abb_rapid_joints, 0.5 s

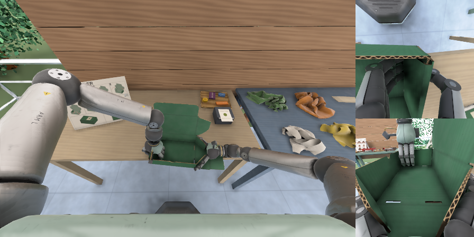R joints 46 51 -98 85 4 51 132, 446 -89 807, 4 99 -11, 100 -3 2, 126, tips 0 -100 127, 23 98 132, 0 90 136, -23 93 134. L joints 96 19 -125 111 -66 -7 83, 428 139 809, 1 16 -99, 11 98 16, 41, tips 0 28 145, 23 -31 147, 0 -30 146, -23 -30 147. Torso joints 739. Base. Head 0 49. Camera 131 -1 1463, 66 0 -75, 0 -100 0
T_ROB_R: MoveAbsJ [45.9,51.5,-97.9,84.6,4.0,51.0,132.1], vmax, fine, tool0;
T_ROB_R: g_MoveTo 126.1;
T_ROB_R: Set_thumb [0.0,-99.7,127.2];
T_ROB_R: Set_index [23.0,97.7,131.7];
T_ROB_R: Set_middle [0.0,89.6,135.5];
T_ROB_R: Set_ring [-23.0,93.2,134.0];
T_ROB_L: MoveAbsJ [96.1,18.8,-125.1,110.6,-66.2,-6.5,82.6], vmax, fine, tool0;
T_ROB_L: g_MoveTo 40.8;
T_ROB_L: Set_thumb [0.0,28.2,144.9];
T_ROB_L: Set_index [23.0,-30.7,147.1];
T_ROB_L: Set_middle [0.0,-30.3,146.4];
T_ROB_L: Set_ring [-23.0,-29.8,147.2];
Set_torso [739.2];
Set_base [0.0,0.0,0.0];
Set_head [-0.1,48.7];

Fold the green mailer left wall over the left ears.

T_ROB_R: MoveAbsJ [44.4,50.3,-97.0,82.1,4.8,53.7,133.2], vmax, fine, tool0;
T_ROB_R: Set_thumb [0.0,-98.7,127.6];
T_ROB_R: Set_index [23.0,97.2,131.4];
T_ROB_R: Set_middle [0.0,86.5,137.3];
T_ROB_R: Set_ring [-23.0,91.2,136.1];
T_ROB_L: MoveAbsJ [96.2,17.8,-125.6,110.1,-67.5,-6.7,83.3], vmax, fine, tool0;
T_ROB_L: g_MoveTo 33.2;
T_ROB_L: Set_thumb [0.0,19.2,144.9];
T_ROB_L: Set_index [23.0,-31.3,147.3];
T_ROB_L: Set_middle [0.0,-30.7,147.2];
T_ROB_L: Set_ring [-23.0,-29.0,147.1];
Set_base [0.1,0.0,0.0];
Set_head [-0.1,48.8];
